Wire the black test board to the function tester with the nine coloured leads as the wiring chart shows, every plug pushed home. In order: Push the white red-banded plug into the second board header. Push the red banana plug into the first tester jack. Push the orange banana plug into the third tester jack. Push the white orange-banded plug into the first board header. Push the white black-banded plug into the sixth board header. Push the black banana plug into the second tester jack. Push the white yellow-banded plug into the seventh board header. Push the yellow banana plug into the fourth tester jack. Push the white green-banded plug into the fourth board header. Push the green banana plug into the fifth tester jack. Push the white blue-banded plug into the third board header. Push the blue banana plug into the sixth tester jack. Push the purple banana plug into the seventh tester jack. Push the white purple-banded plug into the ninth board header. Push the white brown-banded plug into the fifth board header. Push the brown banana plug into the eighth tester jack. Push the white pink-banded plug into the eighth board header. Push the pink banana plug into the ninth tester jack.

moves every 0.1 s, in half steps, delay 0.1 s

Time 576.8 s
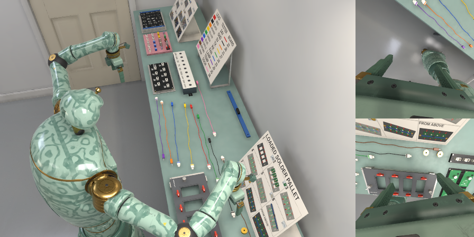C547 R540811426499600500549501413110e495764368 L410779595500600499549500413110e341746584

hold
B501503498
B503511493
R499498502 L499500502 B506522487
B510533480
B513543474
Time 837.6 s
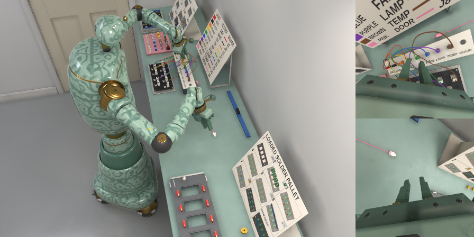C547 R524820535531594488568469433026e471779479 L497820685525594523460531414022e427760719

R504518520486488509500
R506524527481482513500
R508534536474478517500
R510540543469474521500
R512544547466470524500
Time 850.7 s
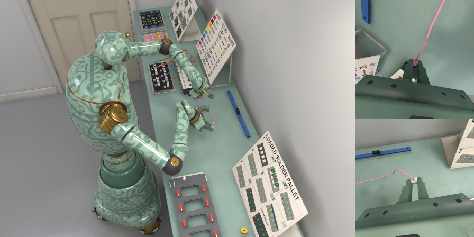C547 R528824540563577511524494403015e481796463 L515842616502590544423530443011e470771644

R487484524509508492500 L495464485472468465500
R489486519508506494500 L495464485473468463500
R491490513505504497500 L493464486475470465500
L495462485475470465500
L495462485475470465500
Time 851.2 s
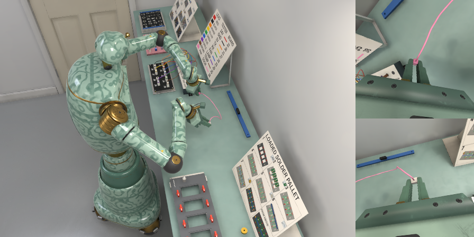C547 R526822545567573512518500402015e481799467 L514833612522594525454533418011e464766658

L495462488475470465500
L495464488475472468500
R500500500500502500500 L496470489480476472500
L497476492484482478500
L497484495491488486500
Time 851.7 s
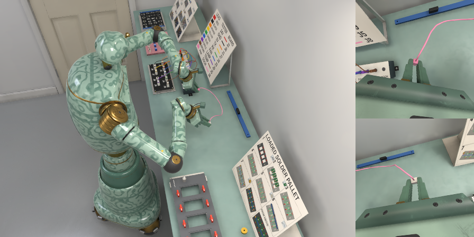C547 R526822545567573512518500402015e482799468 L513824609543589515485523404011e458764666

L497490497494494492500
R497498500
hold
hold
hold
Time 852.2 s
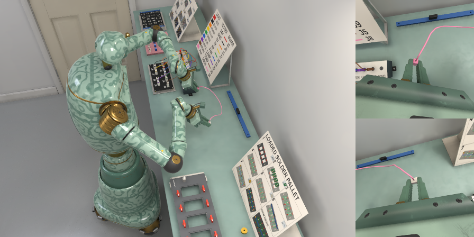C547 R526822545567573512517500402015e482799468 L513823609547587513490520403011e456764668

hold
hold
L500498497
hold
L498500499
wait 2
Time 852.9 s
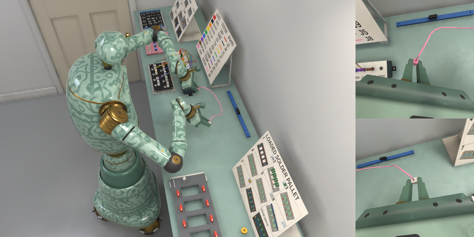C547 R526822545567573512517500402015e482799468 L513823609547587513490520403011e457764667

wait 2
B499502500
B497507500
B494514500
B491519500
B489525500
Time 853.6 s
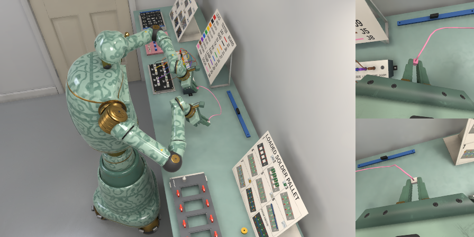C547 R524822547567573512518500402015e480799470 L511823611547587514490521403011e455764670

B487529500
B485534500
B483538500
R499498502 B481542500
B479545500
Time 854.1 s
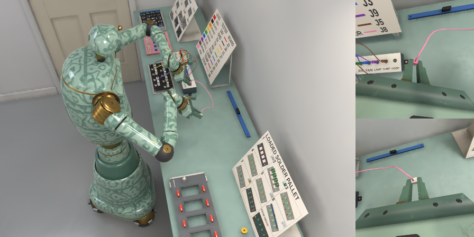C547 R514822561567573512517500402015e470799485 L501823626547587513490520403011e445764684

B478548500
B478549500
B477551500
B477551500
B478550500
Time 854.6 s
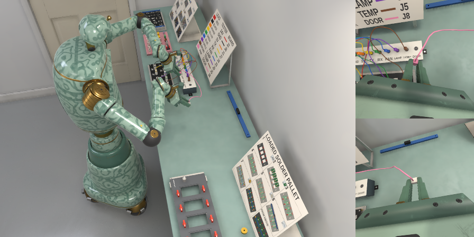C547 R499822584567573512517500402015e454799507 L486823648547587513490520403011e429764707

B478549501
L501498498500498500500 B479548500
B480545500
B481542500
B482539500
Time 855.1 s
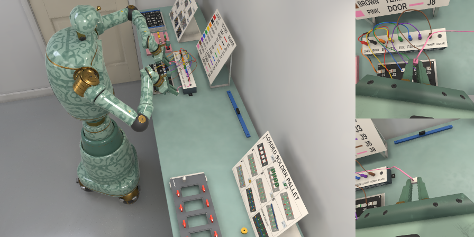C547 R483821607567573512518500402015e439799530 L470822671547587514491520402011e414764730

B484535500
L498500499 B486530500
B489524500
B491520500
B494514500
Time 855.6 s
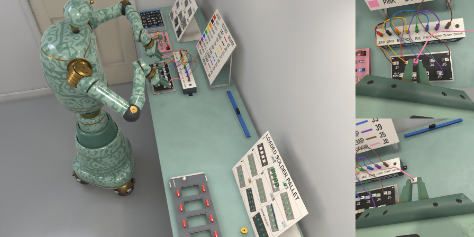C547 R472821623567573512517500402015e428799546 L459823687547587514491520402011e403764745

B497508500
hold
hold
hold
hold
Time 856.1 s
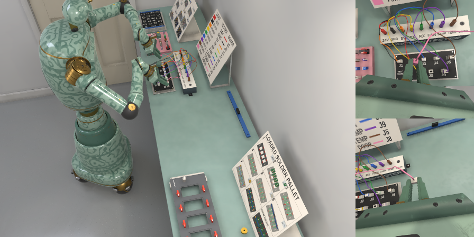C547 R470822626567573512518500402015e426799549 L457823690547587514491520402011e401764749

R492498515 L497498513498498499500
R485500532 L498498527497496495500
R474502560 L495496551494492489500
R464502583 L492496573491488486500
R458502599 L489494589489486482500
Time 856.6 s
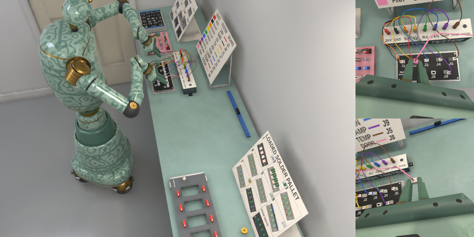C547 R467822632567573512518500402015e427801556 L456822695550586513495518402011e396765753

R457502603e504518607 L489494597487484481500
R454500604501498498500e498512605 L488492601487482481500
R454502604e490508606 L490494600487482481500
R454510604e484506603 L490494590490486481500
R458522596e482502590 L492494573492488485500
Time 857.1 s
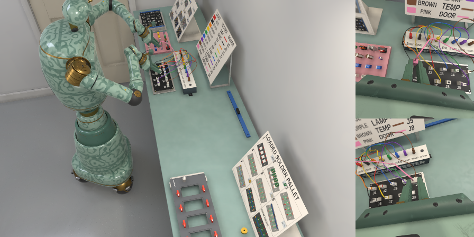C547 R456823659567573512518500402015e427806584 L454821720561578512512506401011e373767768

R468552573e483504559 L493496550495492490500
R479578548e486506528 L498496530497496495500
R489584525e491508508 L498498511498498496500
R495570512e494508498
R497552503e497506495 L498500499
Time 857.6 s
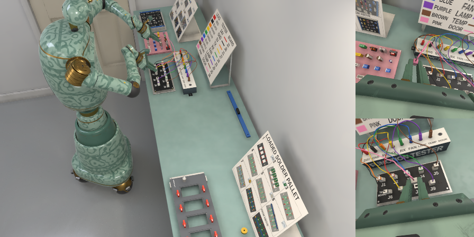C547 R449837676568573512518499402015e423807598 L453820732567573513518500402011e361766772

R498536499
R498520499
hold
hold
hold
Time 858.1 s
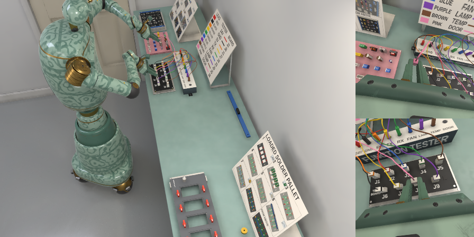C547 R448845677567573512518500402015e422808598 L453820732567573513518500402011e361766772

R500502497
R500506497
R500508497
R500508497
R500510497
R500510500
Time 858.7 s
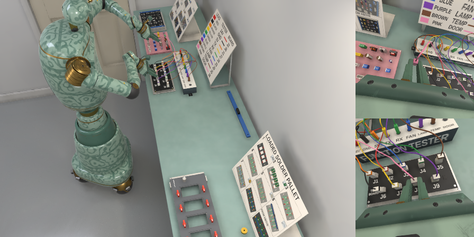C547 R448847676567573512518500402015e422809597 L453820732567573513518500402011e361766772

R500510500
R498510499
R498512499
R498516499
R498518499
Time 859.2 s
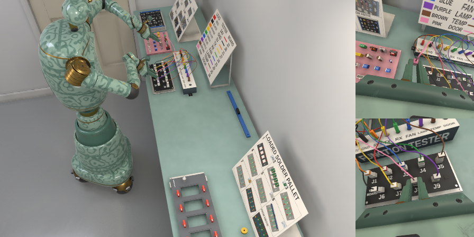C547 R449848676568572513518500402015e421809597 L453820732567573513518500402011e361766772

R498520499
R500520500
R498514499
hold
hold
R498506499
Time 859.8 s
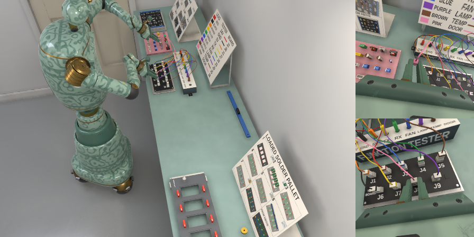C547 R449850676569572513518500402015e421810597 L453820732567573513518500402011e361766772

R498500499499498504511
R498498499
hold
R500496500
R498496499
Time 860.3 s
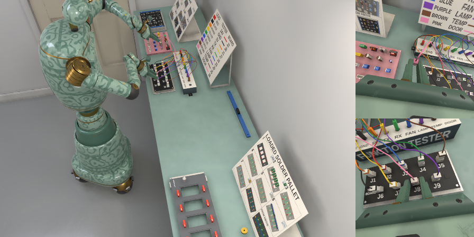C547 R449850676567573513519500402026e421810597 L453820732567573513518500402011e361766772

R490484499e502498501
R480468496e499500502
R477444496e496502505
R478426494e492504509 L500500497
R481410491e491506513 L508500485
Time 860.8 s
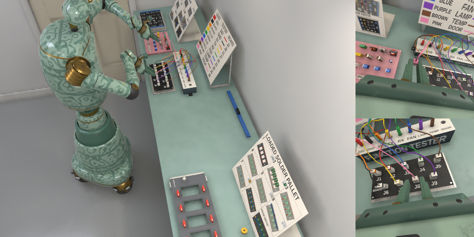C547 R445841676567573513519500402026e421810597 L453820732567573513518500402011e361766772

R489402482e488508514 L518500470
R505418454e492514488 L533500447
R522442423e498516456 L546500423
R535470403499502502500e508512424 L555502407
R540490394e515502404 L559502400500500500500
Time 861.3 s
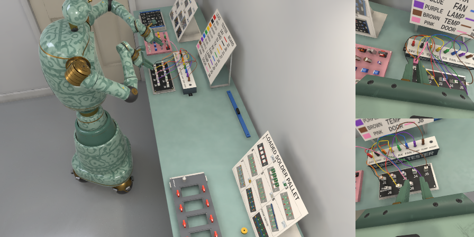C547 R446821664567573514520501402026e420812594 L461821720567573513518500402011e373768768

R540498394e518490391 L559502400
R540500394e515482386 L559500400
R541500395e508476387 L557500401
R540500394e499472385 L559502400498500499500
R538498395 L559502400
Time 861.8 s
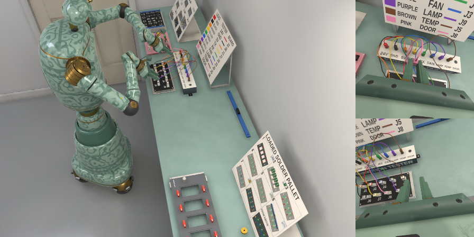C547 R456821637566574513519500402026e423810566 L476822694567573513519501402011e398772750

R540498394 L559500400
R538500395499500502500 L557500401e554502401
R538500395 L556502403500500500500e548498396
R538498395 L557502401e541500390
R538500395 L557506401e531506386
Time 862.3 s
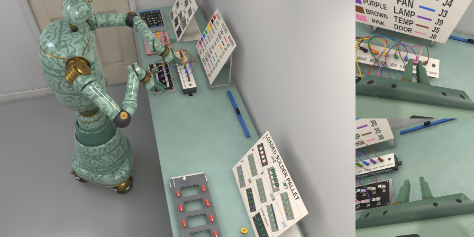C547 R467821610566574513519500402026e417800536 L491823667566574513519500402011e414773724

R540498397 L552522410e519514387
R539498398 L545542425e507522395
R535498406499500502500 L529556451
R530498417 L515560476
R520498443 L504552495
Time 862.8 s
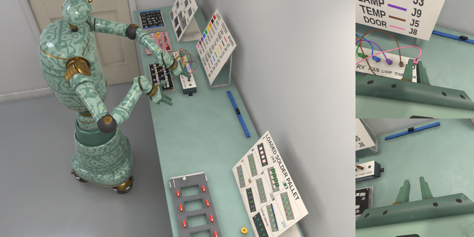C547 R477821584565575512519500402026e405786516 L502832648566574513519500402011e419777696

R511498467 L502538501500502500500
R505498486 L500520503
hold
hold
hold
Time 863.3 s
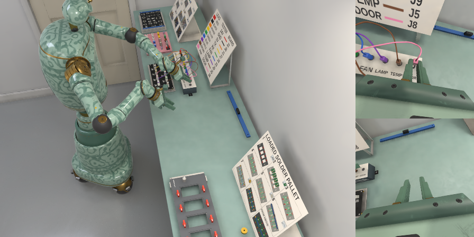C547 R480821577565575512519500402026e401781512 L503839648567574513519500402011e417782692

hold
hold
R497500500
R497500503 L499500502
hold
L499498502
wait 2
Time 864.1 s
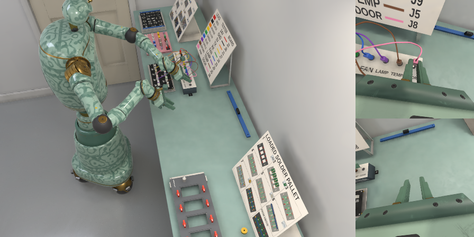C547 R480821578565575512519500402026e401782512 L503839648567574513519500402011e417782693

hold
L497500500500500497500
L494502498502500494500
L494506498502500494500
L497508497
L500510500
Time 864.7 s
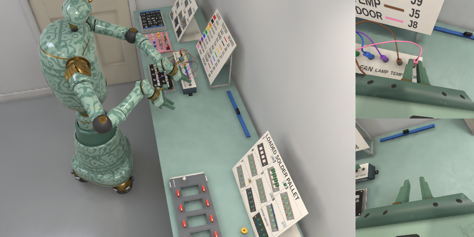C547 R480821578565575512519500402026e401782512 L502839648569571513519500402011e417782693

L500510500
L499510502
L499510502
L500510500
L502512501
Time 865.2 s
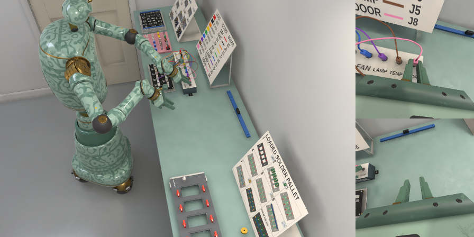C547 R479821578565575512519500402026e401782512 L502842648569571513519500402011e417784693

R500500500 L502514501
L502516501
L502514501
L502518501
L502520501
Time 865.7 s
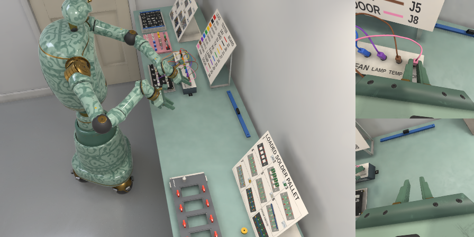C547 R479821578566575512519500402026e401782512 L502844647569571514519501402011e416785691

L502524501
hold
L500518500
hold
hold
L502508501
